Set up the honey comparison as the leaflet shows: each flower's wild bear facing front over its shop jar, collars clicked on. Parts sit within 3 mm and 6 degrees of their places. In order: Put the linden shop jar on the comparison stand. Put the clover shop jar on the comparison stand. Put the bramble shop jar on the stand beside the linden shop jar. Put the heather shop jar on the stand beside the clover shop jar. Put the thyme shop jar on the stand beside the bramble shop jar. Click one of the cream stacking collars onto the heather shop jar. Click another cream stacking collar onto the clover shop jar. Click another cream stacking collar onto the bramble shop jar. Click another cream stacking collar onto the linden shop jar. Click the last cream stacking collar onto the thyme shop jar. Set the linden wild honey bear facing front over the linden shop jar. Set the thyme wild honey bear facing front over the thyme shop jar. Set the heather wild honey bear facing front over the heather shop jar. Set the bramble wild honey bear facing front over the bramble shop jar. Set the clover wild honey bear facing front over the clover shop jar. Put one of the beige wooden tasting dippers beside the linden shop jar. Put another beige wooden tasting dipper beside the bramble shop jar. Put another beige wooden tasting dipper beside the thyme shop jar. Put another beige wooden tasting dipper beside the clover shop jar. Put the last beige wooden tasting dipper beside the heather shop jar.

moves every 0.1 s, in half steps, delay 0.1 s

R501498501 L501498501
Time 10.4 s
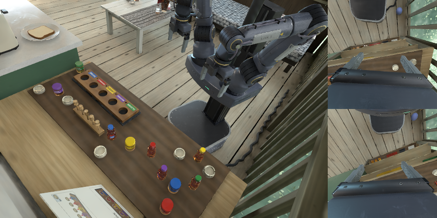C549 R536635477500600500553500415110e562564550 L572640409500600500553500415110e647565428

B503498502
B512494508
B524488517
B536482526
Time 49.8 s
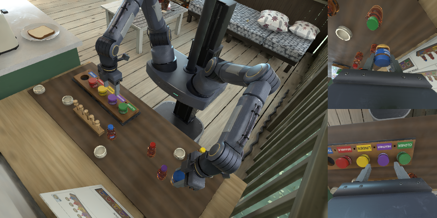C549 R462667420500600500575500434068e490572482 L536669318460591508481500402043e600599378

R485400596 L454460556
R483420620 L432484582500498500500
R484452626 L419492596
R483478629 L414496604500498500500
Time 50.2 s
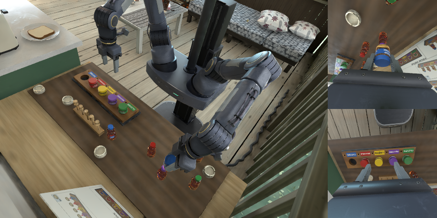C549 R459648440500600500575500434068e492565503 L526662330460591507482500402043e598591384

R481492630 L411498607500498500500
R482500632 L411498610500496500500
R484502631 L413496606
R484500631 L411496607501498502500e461486517
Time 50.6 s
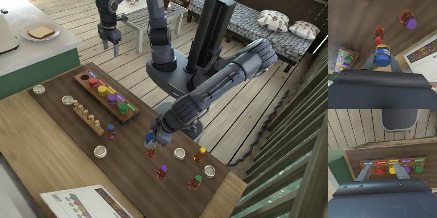C549 R455647466500600500575500434068e494564527 L507662352460592506484500401043e593584390

R484500626500500500500 L412498605501498502500e458490515
R484500626 L412498605500496500500e448490518
R484500619 L414498604
R489500598 L411498607500498500500
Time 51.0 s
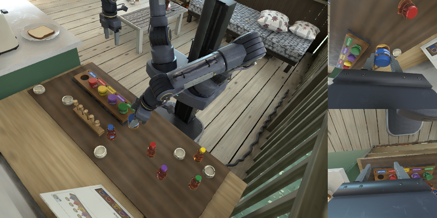C549 R452647492500600499575499434068e499569549 L489661373460592506486500401043e583581394

R493500568e517520543 L412498605499498503500
R497500536 L413498606499496503500
R499502514 L413496606
L413496606500498500500
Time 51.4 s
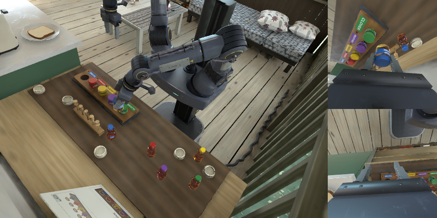C549 R450647504500600499575500434068e504574559 L473662392460591505488500401043e569580400

L414498604500498500500
L416498603500496500500
L411496607
L414496604501498502500
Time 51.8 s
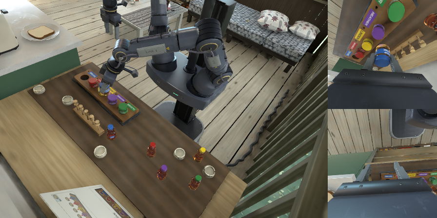C549 R450647504500600500575500434068e504574559 L452662417460592504490500400043e552582410

L413498606499498503500
L413500606499496503500
L413506606
L414526604501498502500
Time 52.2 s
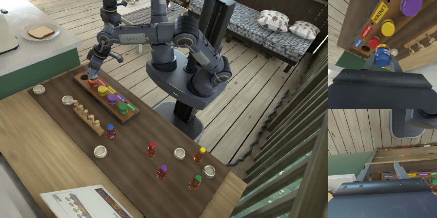C549 R450647504500600500575500434068e504574559 L433662439460591503492500400043e535588423

L419550596500498500500
L436570578
L455574555499498503500
L478554526
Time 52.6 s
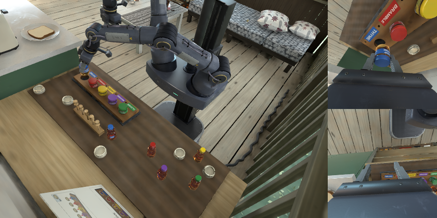C549 R450647504500600500575500434068e504574559 L419671456461592503493500400043e519604439

L495528507
L502510499
L503504498
hold
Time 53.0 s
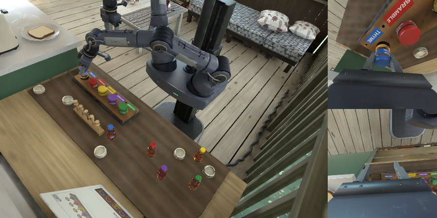C549 R450647504500600500575500434068e504574559 L416679459459591502494500400043e515610442

hold
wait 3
R503498498
L506498499
hold
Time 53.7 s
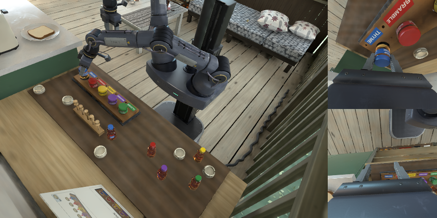C549 R450647504500600500575500434068e504574559 L416680459459591502494500400043e515610442

R504498500 L503496498
hold
hold
L503500501
L500504500
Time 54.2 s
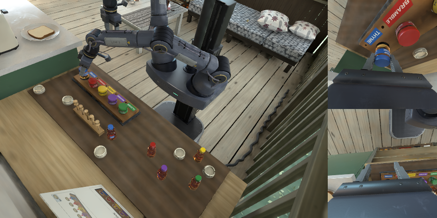C549 R450647504500600500575500434068e504574559 L416680459459591502494500400043e516609442

L500508500
L502508499
L504510500
L503510501
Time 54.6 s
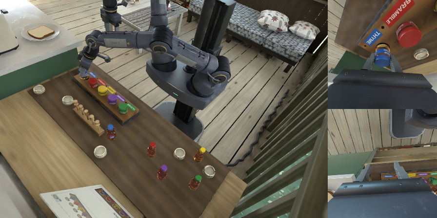C549 R450647504500600500575500434068e504574559 L416681459459591502494500400043e515610442

L503510501
L502508499
L503508498
L503508501
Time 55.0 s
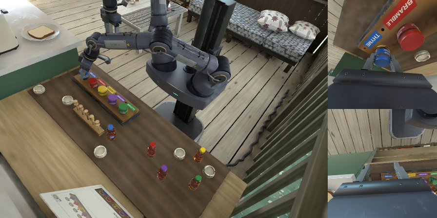C549 R450647504500600500575500434068e504574559 L416684459459591502494500400043e515611442

L503508501
L503504501
L502502499500500500512
L502500499
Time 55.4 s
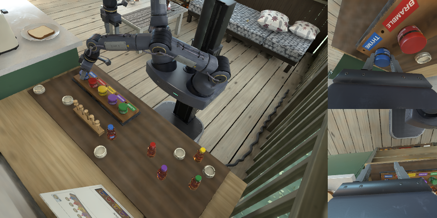C549 R450647504500600500575500434068e504574559 L416686459459591502494500400043e514612442

L503500501
hold
hold
hold
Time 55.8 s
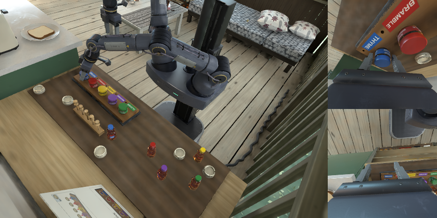C549 R450647504500600500575500434068e504574559 L416686459459591502494500400055e514612442

L503480501
L504458500500500500513
L503426498
L510406494500498500500
L531394478501494497500
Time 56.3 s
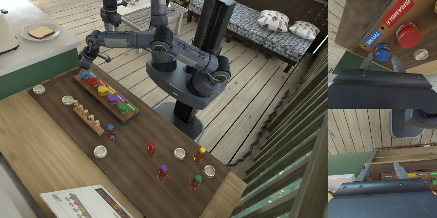C549 R450647504500600500575500434068e504574559 L416679459459591502494500400056e516609442

L556402457500490496500
L582422433501484493500e562418451
L600454421501480490500e571420444
L606482415500478488500e573430447
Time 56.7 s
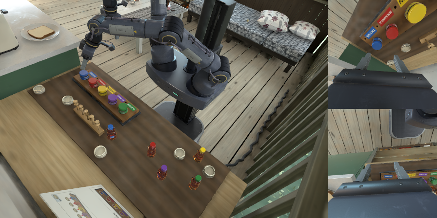C549 R450647504500600500575500434068e504574559 L426660451462592500501500400068e525595437

L611494412500478488500e576438452
R508498493 L613502411500478488500e576448455
R516498479498498501500 L611502412501478490500
R534498451499496503500 L611500412503478489500
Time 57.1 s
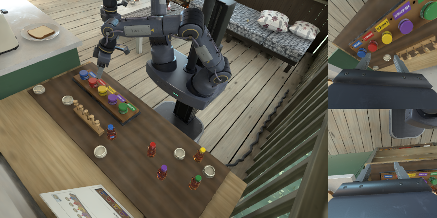C549 R450647503500600500575500434068e503574559 L448657434469595495516500401068e541581426

R553498422497492504500 L612500414503478489500
R565498399497490504500 L614500413502476487500
R572498391497488502500 L612502414503476489500
R572498388497488502500 L610502415503478489500
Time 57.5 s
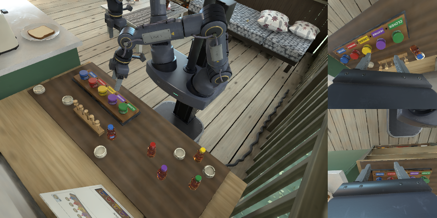C549 R459647489498600499578501438068e501572555 L470657416476597492531500405068e557573420

R575498389495488503500 L610500415503478489500
R574498387495490503500 L610498415506478490500
R574498387494490501500 L609500416506478490500
R572498388494488501500 L608500418506480490500
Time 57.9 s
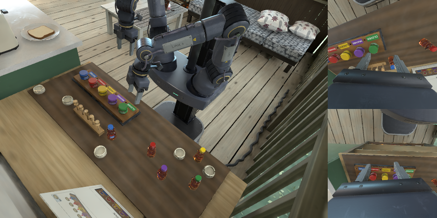C549 R474647466496600496583501445068e496567541 L492658398484598492546500411068e573570415

R573500390494488501500 L606500419504478491500
R572502388495488503500 L608498418504478491500
R572504388494488501500e518490393 L609498416506478490500
R573514385494488501500e525496389 L608500418507478492500
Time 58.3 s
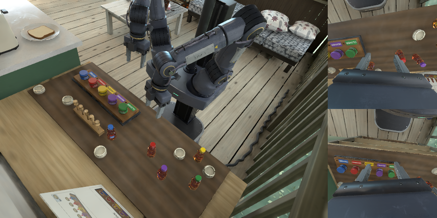C549 R489648443495600493587501451068e495563521 L514658381492599494559500419068e585568413

R571524386494490501500 L606500419507478492500
R571538386495490503500 L606498419507478492500
R571546386494488501500 L607498417505478493500
R571552389494488501500 L604498420506478494500
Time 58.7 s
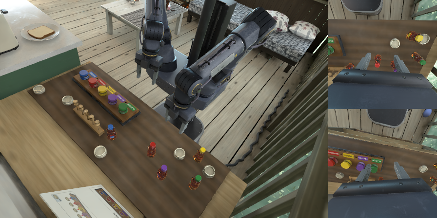C549 R504653419495599490591501458068e501564497 L536658363498600499571500430068e592569412

R572554388494488501500 L609498420507478492500
R572556388494488501500 L607498421508480493500
R571556386494488501500 L604500420508480493500
R570556387494488501500 L601498422508478493500
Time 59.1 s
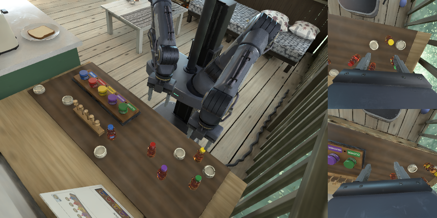C549 R519664396495599487594500466068e509572474 L558658346502600504581500441068e595571407

R570554387494488501500 L597498427508480493500
R571554389492488502500 L578498442504484495500
R571556389492488502500 L557498459503488496500
R566554396494490501500 L529500482
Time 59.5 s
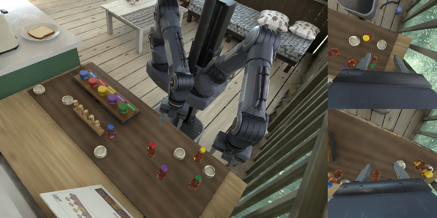C549 R533675373495599484596501474068e519587454 L578658331505599510588500453068e594577398

R555548407493490499500 L510502494
R540538436 L501500502500500500500
R522528465496496500500
R508514486
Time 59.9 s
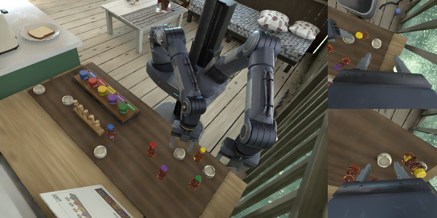C549 R545686355496598481598500480068e528608440 L581659328505599511590500456068e594579396

R500506496
hold
hold
hold
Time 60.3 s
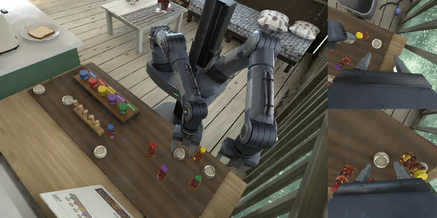C549 R546688353496598480598500481068e529612439 L581658328505599511590500456068e594579396

hold
hold
R497498504 L497498504
R497498506 L497498506
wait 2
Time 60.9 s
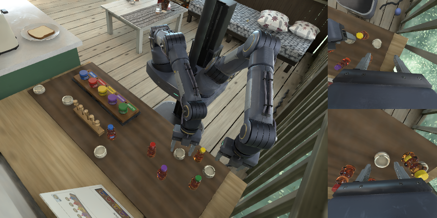C549 R546688353496598479598500481068e528611439 L581659329505599511590500456068e594579396

L499498503
hold
R499504503
R499516503
R498526505
R500526504
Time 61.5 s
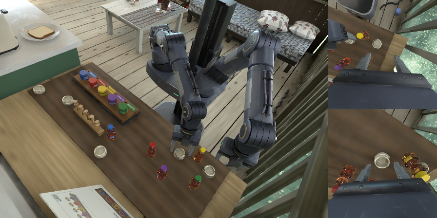C549 R546690353496598480598500481068e528612439 L581658329505599511590500456068e594578396

R499520503
R499512503
R499504503
hold
